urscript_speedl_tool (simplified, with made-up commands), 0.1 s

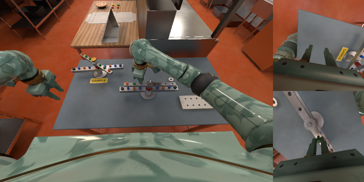R 29 456 346, 7 100 0, -32 2 -95, 15. L -404 429 238, 2 100 0, -4 0 100, 39. Base. Camera 617, 0 86 51, 100 0 0

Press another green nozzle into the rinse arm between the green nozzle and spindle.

right: speedl(in_tool([-0.004, -0.001, 0.037, 0.00, 0.00, 0.00]), a=5)
right: rq_move(254)
left: speedl(in_tool([0.000, 0.000, 0.000, 0.00, 0.00, 0.00]), a=5)
left: rq_move(164)
set_base([0.000, 0.000, 0.00])
